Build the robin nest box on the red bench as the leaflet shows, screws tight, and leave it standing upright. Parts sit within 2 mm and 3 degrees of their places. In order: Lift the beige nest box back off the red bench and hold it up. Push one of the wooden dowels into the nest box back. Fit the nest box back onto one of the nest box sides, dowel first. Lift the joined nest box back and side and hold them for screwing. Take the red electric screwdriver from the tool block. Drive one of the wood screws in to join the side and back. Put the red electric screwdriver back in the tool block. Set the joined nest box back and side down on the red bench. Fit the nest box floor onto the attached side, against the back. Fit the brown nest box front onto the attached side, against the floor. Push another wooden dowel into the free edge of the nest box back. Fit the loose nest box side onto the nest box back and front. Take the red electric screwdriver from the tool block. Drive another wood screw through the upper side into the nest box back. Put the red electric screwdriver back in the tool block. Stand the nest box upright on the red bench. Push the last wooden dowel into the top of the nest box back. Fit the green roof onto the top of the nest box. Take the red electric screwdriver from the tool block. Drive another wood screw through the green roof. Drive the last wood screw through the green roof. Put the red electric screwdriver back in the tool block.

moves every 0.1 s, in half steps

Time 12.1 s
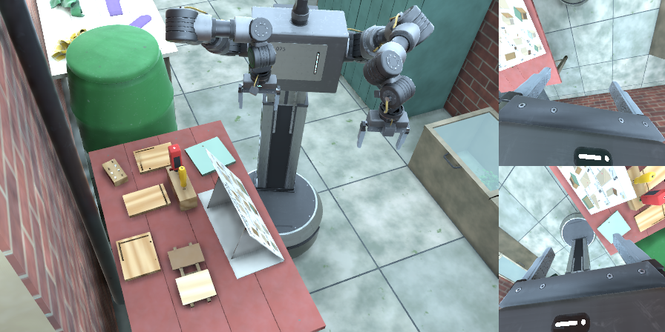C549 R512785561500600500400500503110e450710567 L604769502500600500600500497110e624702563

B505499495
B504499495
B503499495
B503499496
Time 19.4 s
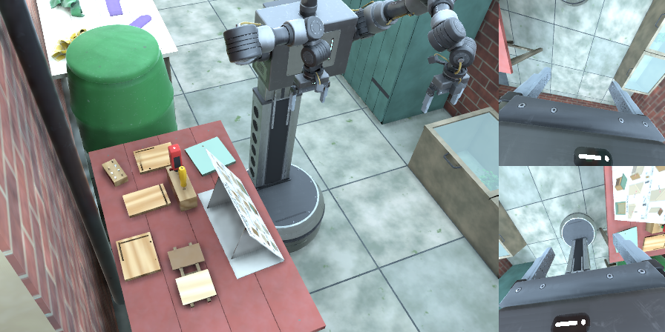C549 R555785565500600500407500463110e495710545 L663768547500600500593500537110e656702610

R495502496 L494500493 B534498437
B538498430
B542497424
B543497423
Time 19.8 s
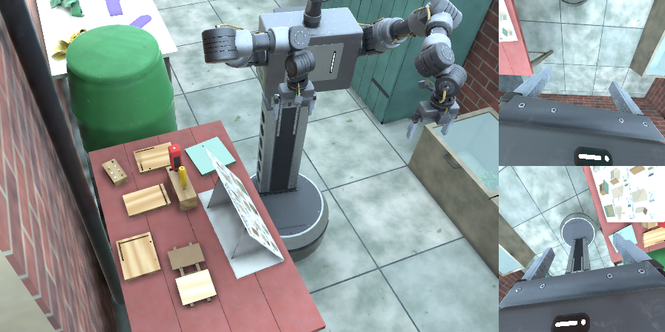C549 R540785550500600500402500482110e478710543 L642768511500600500598500518110e648702575

R498500498 L498502498 B544496420
B546496418
B547496418
B546496421
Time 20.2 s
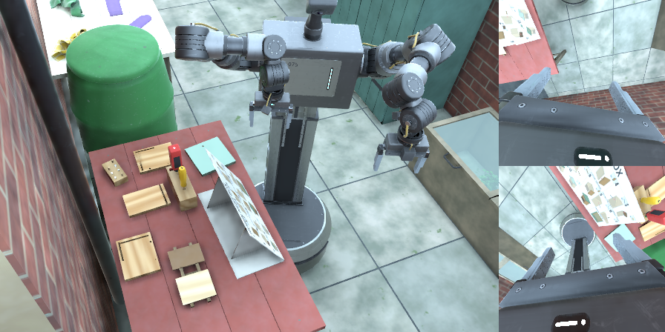C549 R519785537500600500400500506110e457710545 L608769475500600500600500494110e630702535

B544496424
B541496429
B538497435
B535497442
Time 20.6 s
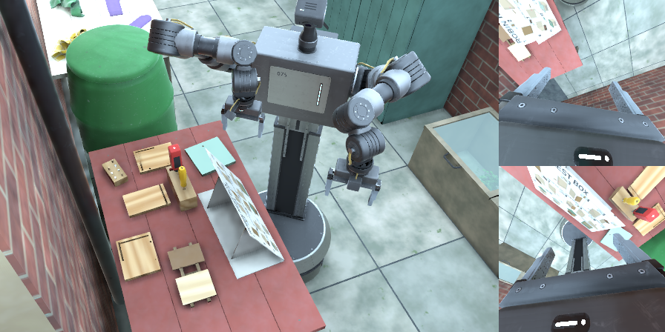C549 R497785530500600500404500528110e439710552 L570769449500600500596500472110e605702504

B531498449
L503498501 B525498458
L505498502 B520498466
B514499477
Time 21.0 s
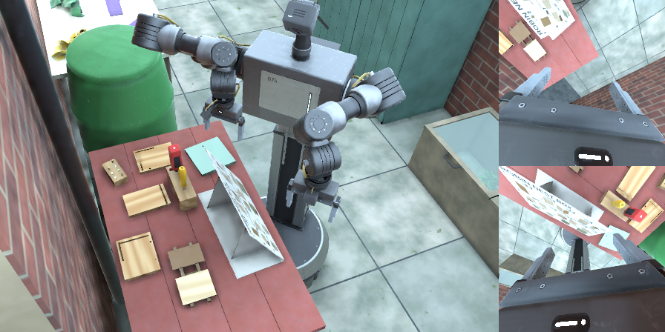C549 R482785528500600500409500541110e428710558 L544769438500600500591500459110e587702487

R506498504 B509499488
L508498503 B503499493
B500499488
B499499476
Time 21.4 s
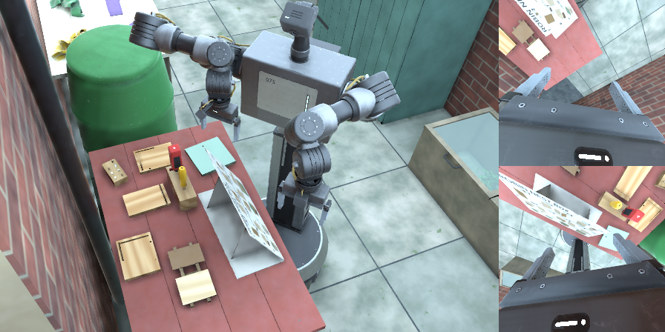C549 R480785528500600500410500544110e426710560 L539769436500600500590500456110e583702484

L495498504 B500499461
B500499448
R490502503 B500499439
L494500501 B500499432
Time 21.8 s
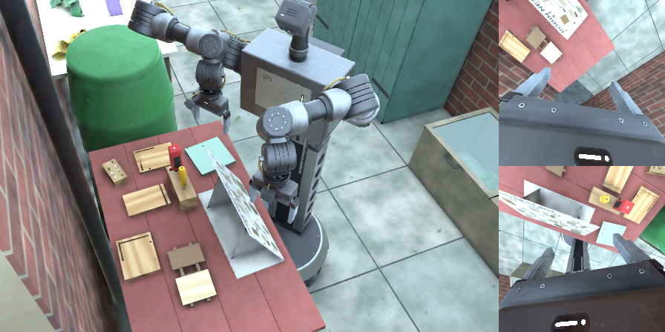C549 R471785539500600500418500557110e422710578 L516769440500600500582500443110e566702480

B500499428
B499499427
B499499429
B500499436
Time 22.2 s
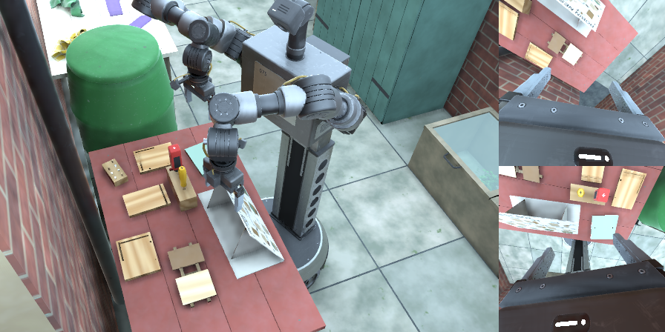C549 R461785558500600500432500573110e422710607 L483769451500600500568500427110e541702480

B500499445
L501500498 B499499456
B499499467
R505498496 L507498498 B500499482
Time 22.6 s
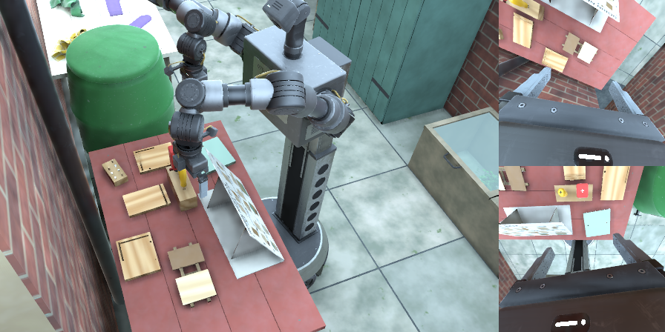C549 R456785571500600500443500582110e425710625 L463769463500600500557500418110e524702482

hold
L503500495
hold
hold
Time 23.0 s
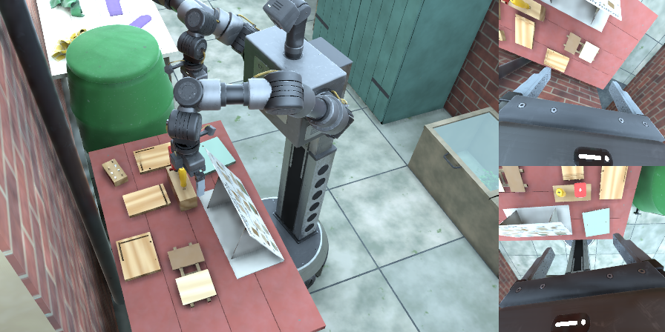C549 R457785572500600500444500583110e425710626 L462769463500600500556500417110e524702482

hold
hold
B500500500 E496507
E482530
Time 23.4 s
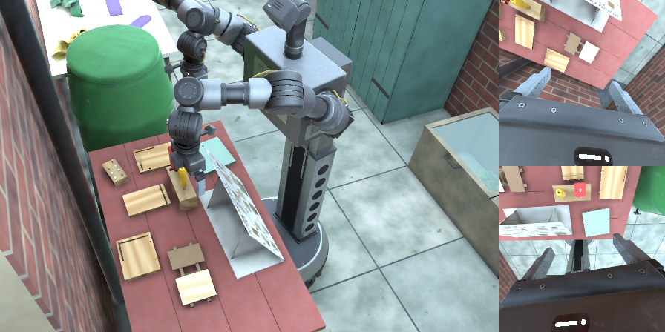C549 R457785572500600500444500583110e425710626 L462768463500600500556500417110e524702482

E463560
E447585
E443592
E453575
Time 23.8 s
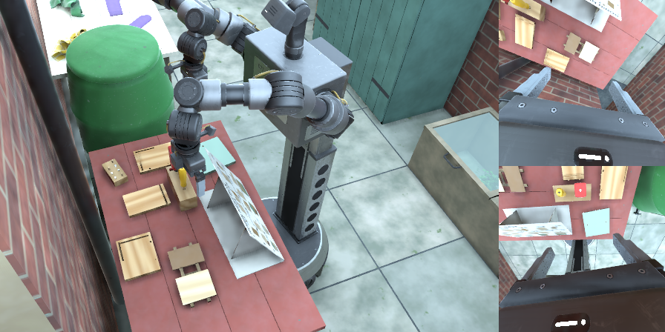C549 R457785572500600500444500583110e425710626 L462768463500600500556500417110e524702482

hold
hold
hold
hold
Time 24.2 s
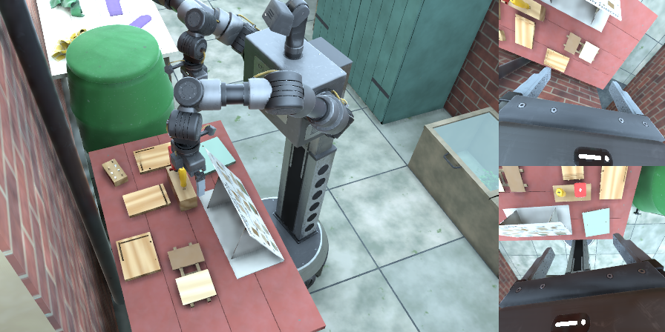C549 R457785572500600500444500583110e425710626 L462768463500600500556500417110e524702482

hold
hold
hold
R495508484499514496500e503500492
R489518463501532492500e503498484
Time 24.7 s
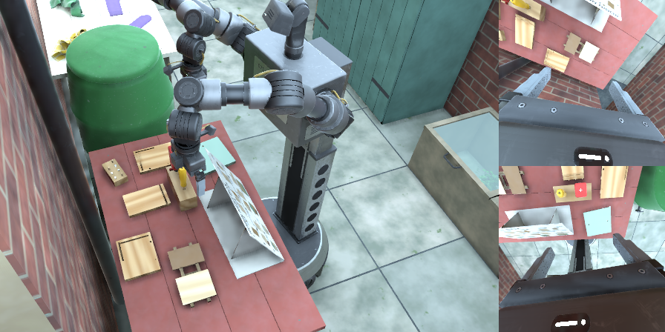C549 R456786570502600500449501586110e425710625 L463768463500600500556500417110e524702482

R479532436500554487500e504502470
R474544415499570483500e490526454
R464556407500582481500e476552447
R458562412502586482500
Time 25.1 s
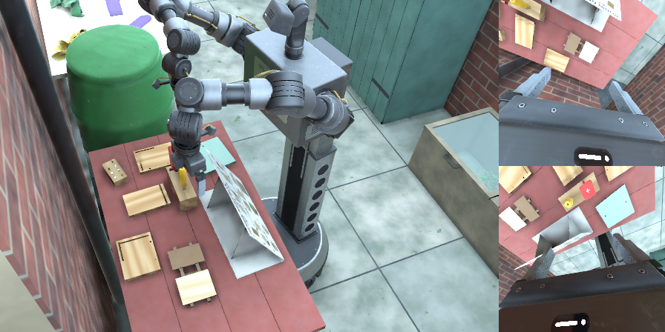C549 R450795553513599497497503600110e424714616 L463768463500600500556500417110e524702482

R453568421503586484500
R451572426505588485500
R448576434506588487500
R446582442510588489500
